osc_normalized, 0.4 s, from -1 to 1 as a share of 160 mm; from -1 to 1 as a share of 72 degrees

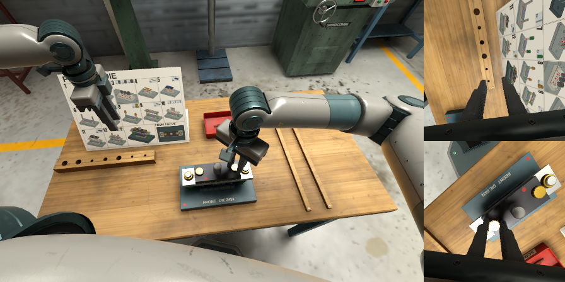R 402 -2 143, 0 0 -100, 48 88 0, 23. L 449 401 208, 0 0 -100, 95 31 0, 34. Base. Head 12 56. Camera 125 17 687, 55 11 -83, 20 -98 0

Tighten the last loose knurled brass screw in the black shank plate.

[0.003, -0.005, 0.000, 0.000, 0.001, -0.106, 0.99, 0.000, 0.000, 0.000, 0.000, 0.000, 0.000, 0.47, 0.000, 0.000, 0.000, 0.000, 0.000]
